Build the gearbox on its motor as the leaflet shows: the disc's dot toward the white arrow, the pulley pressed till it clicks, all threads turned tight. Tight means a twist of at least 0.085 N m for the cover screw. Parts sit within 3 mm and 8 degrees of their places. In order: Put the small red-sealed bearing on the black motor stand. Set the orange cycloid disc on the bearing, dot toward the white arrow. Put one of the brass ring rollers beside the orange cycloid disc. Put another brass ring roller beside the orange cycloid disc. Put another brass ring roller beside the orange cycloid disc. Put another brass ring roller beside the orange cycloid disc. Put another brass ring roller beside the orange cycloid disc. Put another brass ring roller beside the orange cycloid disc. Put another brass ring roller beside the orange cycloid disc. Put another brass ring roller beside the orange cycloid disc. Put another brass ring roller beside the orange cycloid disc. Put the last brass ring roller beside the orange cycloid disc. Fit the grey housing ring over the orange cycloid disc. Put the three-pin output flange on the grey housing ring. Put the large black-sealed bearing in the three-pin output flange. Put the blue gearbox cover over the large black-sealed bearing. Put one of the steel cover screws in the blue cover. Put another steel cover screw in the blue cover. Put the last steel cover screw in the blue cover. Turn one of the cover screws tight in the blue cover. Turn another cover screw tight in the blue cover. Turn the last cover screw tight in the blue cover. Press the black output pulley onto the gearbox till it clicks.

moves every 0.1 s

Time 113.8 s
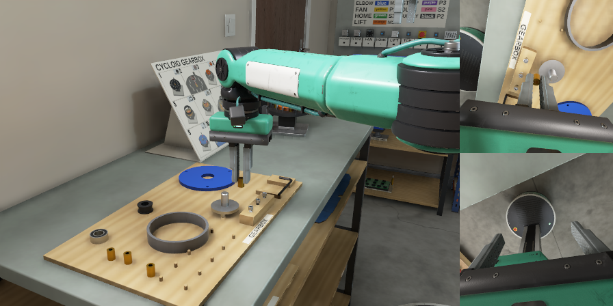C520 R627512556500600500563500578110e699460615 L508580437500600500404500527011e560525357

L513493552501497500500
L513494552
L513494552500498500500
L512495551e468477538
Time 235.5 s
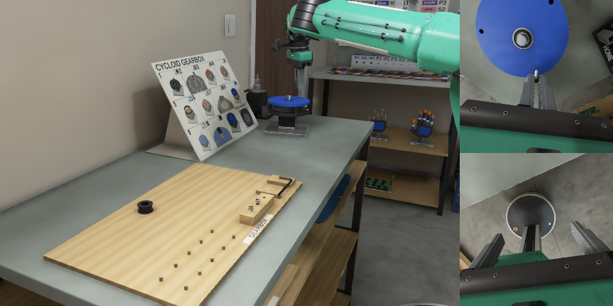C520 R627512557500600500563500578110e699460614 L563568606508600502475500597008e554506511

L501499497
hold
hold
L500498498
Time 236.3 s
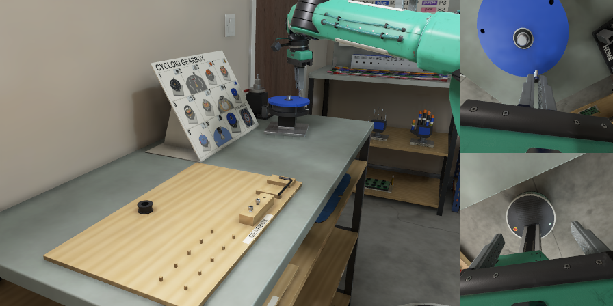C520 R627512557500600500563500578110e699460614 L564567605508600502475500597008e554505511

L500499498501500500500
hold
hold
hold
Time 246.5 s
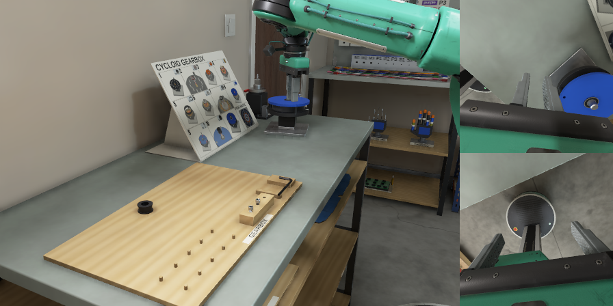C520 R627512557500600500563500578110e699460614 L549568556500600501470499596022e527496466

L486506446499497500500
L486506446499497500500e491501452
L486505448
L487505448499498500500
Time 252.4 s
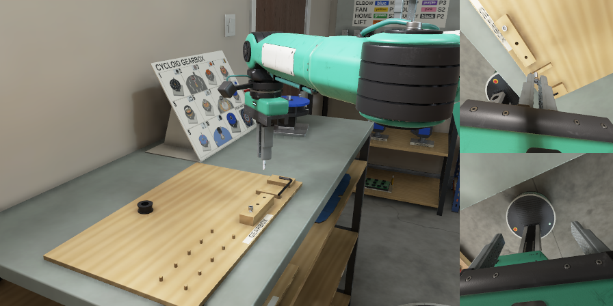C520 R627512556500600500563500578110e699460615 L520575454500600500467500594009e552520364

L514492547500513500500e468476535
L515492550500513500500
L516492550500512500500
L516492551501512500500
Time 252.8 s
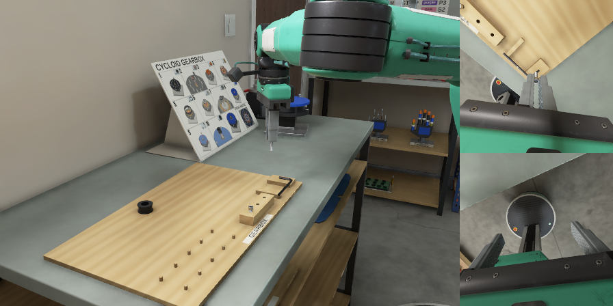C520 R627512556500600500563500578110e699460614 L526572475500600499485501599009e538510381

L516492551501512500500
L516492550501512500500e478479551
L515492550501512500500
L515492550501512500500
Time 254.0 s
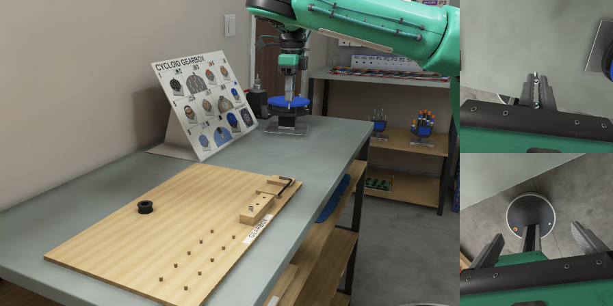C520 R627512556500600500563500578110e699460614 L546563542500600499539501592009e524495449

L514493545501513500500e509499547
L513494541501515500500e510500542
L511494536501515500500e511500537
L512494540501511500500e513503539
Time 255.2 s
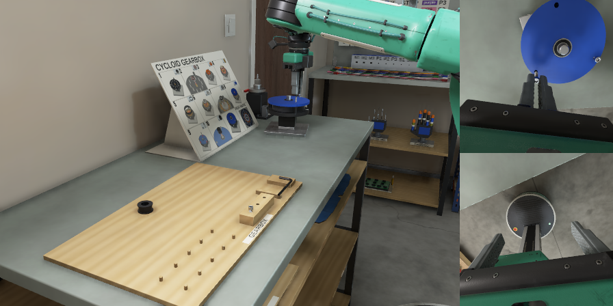C520 R627512557500600500563500578110e699459614 L557567580500600500565500576008e537500489

hold
hold
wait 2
L500499498
L500499497
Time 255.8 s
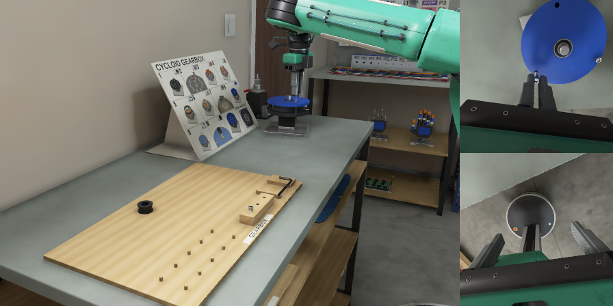C520 R627512557500600500563500578110e699460614 L556567580500600500565500576008e537500489

hold
hold
hold
L500501499
L501503499
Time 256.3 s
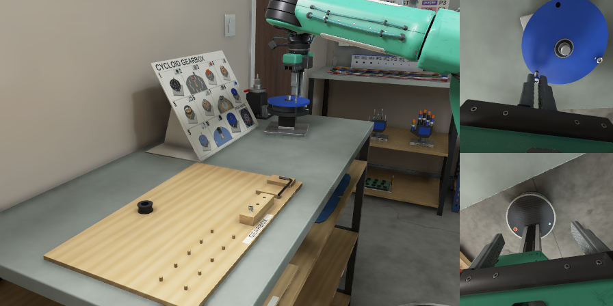C520 R627512557500600500563500578110e699460614 L556567579500600500565500576008e536500489

L501504499
L500504499
L500504499
L500504499
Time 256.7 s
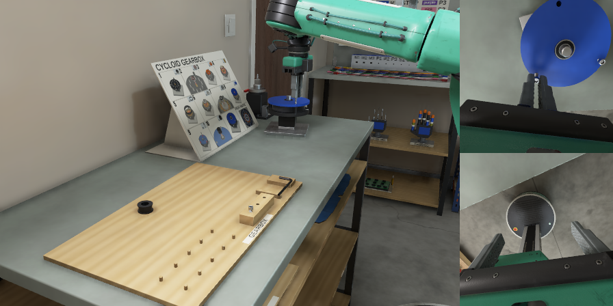C520 R627512557500600500563500578110e699460614 L556570579500600500565500576008e536501489

L500504499
L500504498
L500504498
L500504499
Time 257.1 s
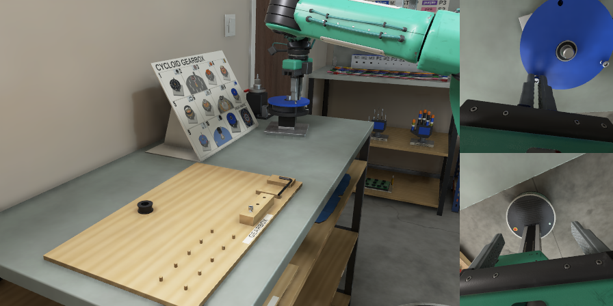C520 R627512557500600500563500578110e699460614 L556572579500600500565500576008e536503489

L500504499
L500504499
L500503499
hold
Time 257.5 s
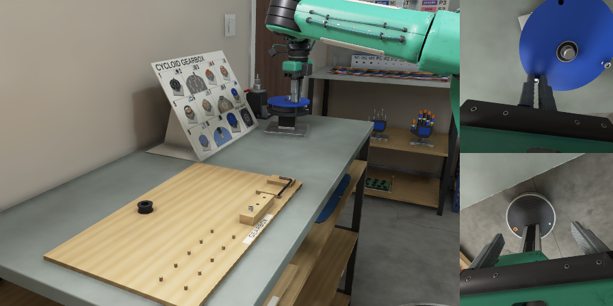C520 R627512556500600500563500578110e699460614 L556573579500600500565500576008e536503489

hold
L500499499
hold
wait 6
L500499499500500500510
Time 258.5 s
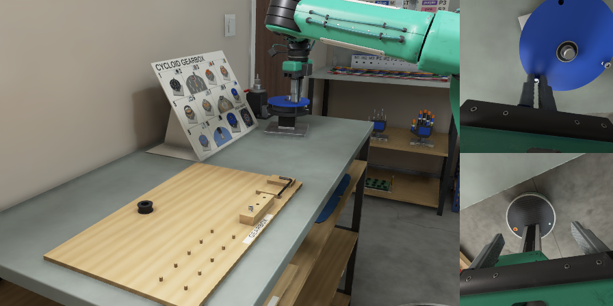C520 R627512557500600500563500578110e699460614 L556573579500600500565500576008e536503489

hold
hold
L501499498
hold
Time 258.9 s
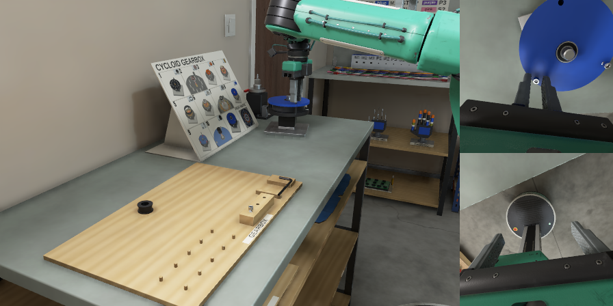C520 R627512557500600500563500578110e699460614 L556573580500600500565500576018e536503489

L500494499
L500486499
L499483494
L497484486500498500504
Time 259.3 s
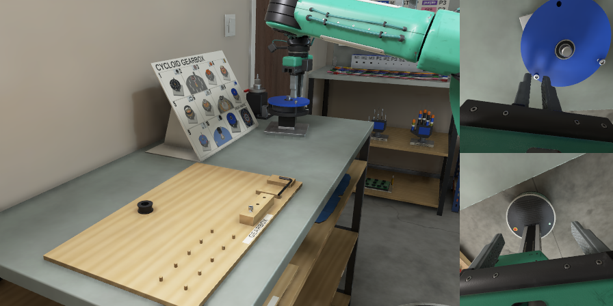C520 R627512557500600500563500578110e699460614 L556568579500600500565500576018e536501488

L492490472500496500500
L488497457500495500500
L486502450500493500500
L486503451500491500500
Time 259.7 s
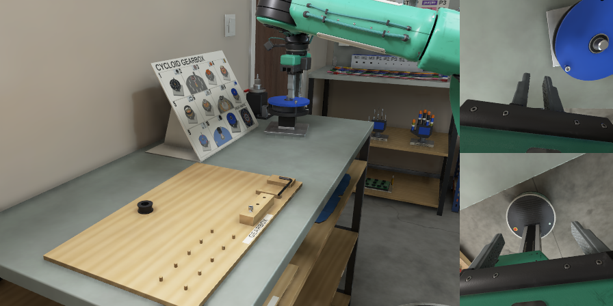C520 R627512556500600500563500578110e699460614 L551567563500600500559500581022e529499473

L488504455500489500500e487497459
L488504457500486500500e490496461
L488505454500485500500
L486505450499486499500
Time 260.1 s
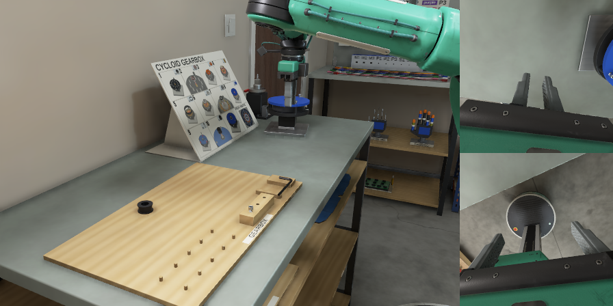C520 R627512557500600500563500578110e699460615 L546569544499600501542500591022e524498454

L485505447499488499500
L485505446500488500500
L485506445500488500500e500504446
L485506445499488500500
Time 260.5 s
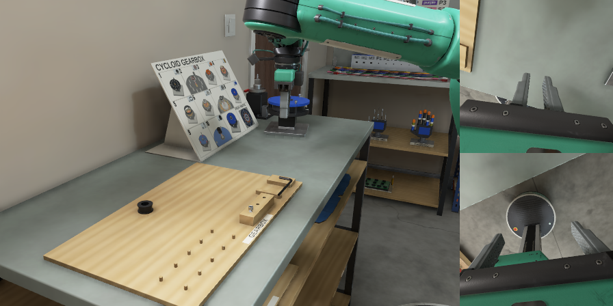C520 R627512556500600500563500578110e699460615 L539572521500600501525499597022e522500430

L486505447499488500500
L486506447499488500500
L486506447500488500500
L486506447500488500500e516512448
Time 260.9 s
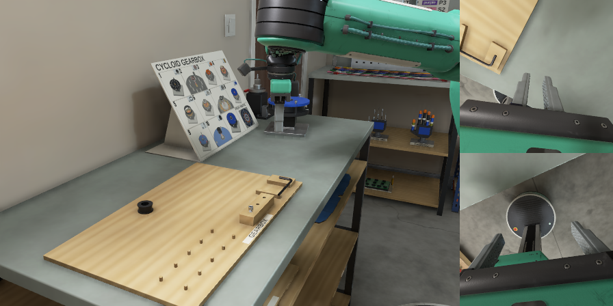C520 R627512556500600500563500578110e699460615 L532574498500600501507499600022e526505405

L486505446499488500500e520510447
L485505447499488500500
L486506447499488500500
L485505447500488500500
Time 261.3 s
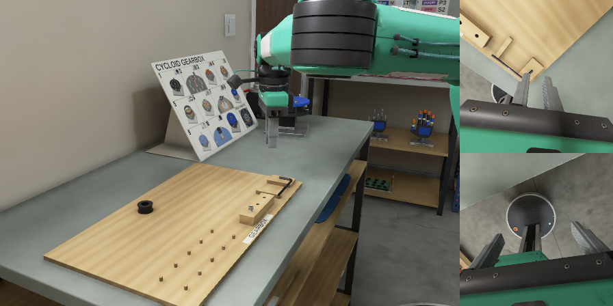C520 R627512556500600500563500578110e699460615 L525577475500600500488500599022e537511382

L486505447500488500500
L486505447499488500500
L487505453499487500500
L490504462499486500500
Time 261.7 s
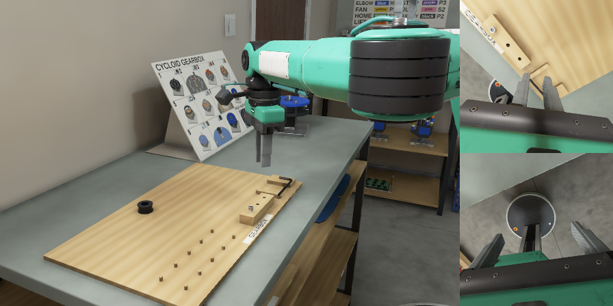C520 R627512556500600500563500578110e699460615 L519580452500600501470499595022e551520365

L492503470499487500500
L494503475500489501500
L494505475500493501500
L493507473
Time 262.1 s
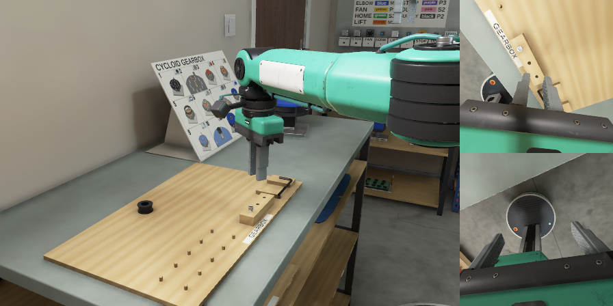C520 R627512556500600500563500578110e699460615 L515582440500600501455499589022e559524357

L493511473499499500500
L494515476e513508492
L497515484
L499511493
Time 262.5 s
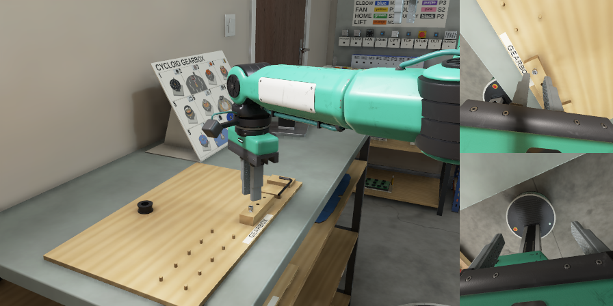C520 R627512556500600500563500578110e699460615 L512588430500600500454500589022e565527354

L501507498
L501502500
hold
hold
hold
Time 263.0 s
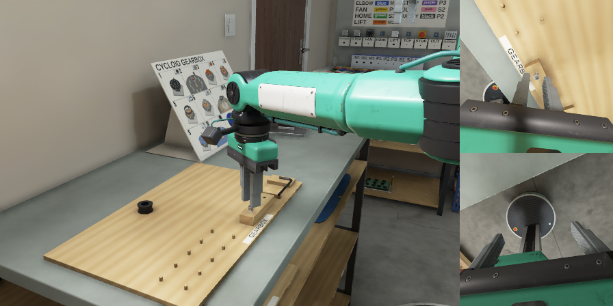C520 R627512556500600500563500578110e699460615 L512590430500600500454500589022e565527354

hold
L502498501
L502498502
hold
hold
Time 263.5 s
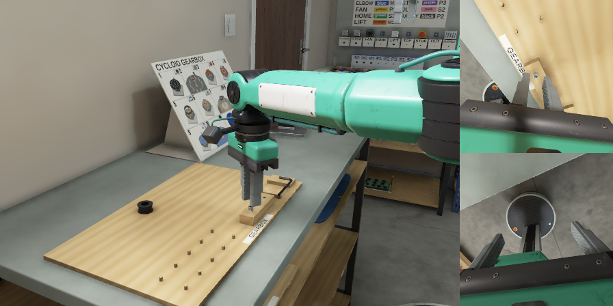C520 R627512556500600500563500578110e699460615 L512590430500600500454500589022e565527354

hold
L501502499
L501505498
L501507498
L501506499
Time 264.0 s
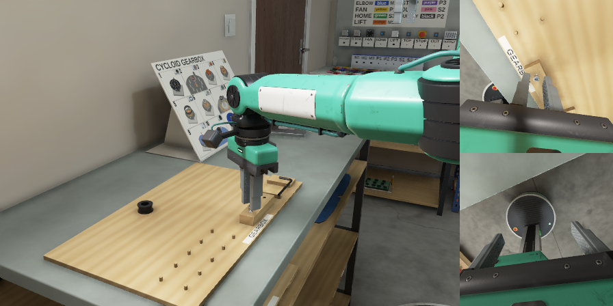C520 R627512556500600500563500578110e699460615 L512592429500600500454500589022e565527354

L501503500
hold
hold
L501499500500500500478
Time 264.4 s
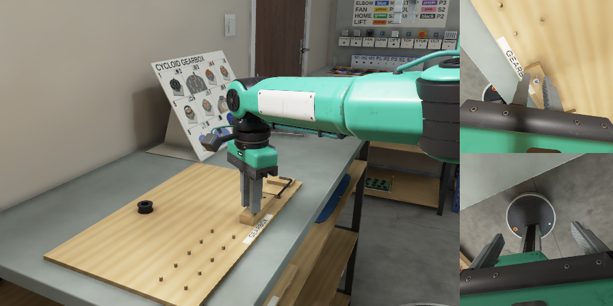C520 R627512556500600500563500578110e699460615 L512593429500600500454500589022e565526354

hold
hold
hold
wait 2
L502489500
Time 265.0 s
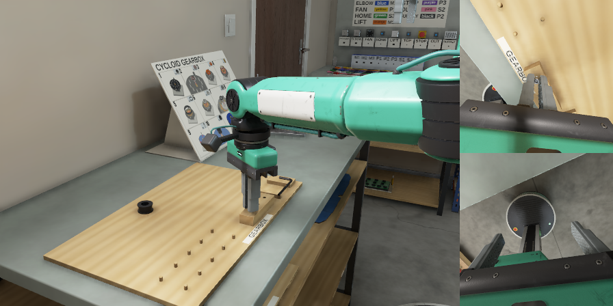C520 R627512556500600500563500578110e699460615 L512593429500600500454500589009e565526354

L502479501
L501475501
L501474503
L503472515
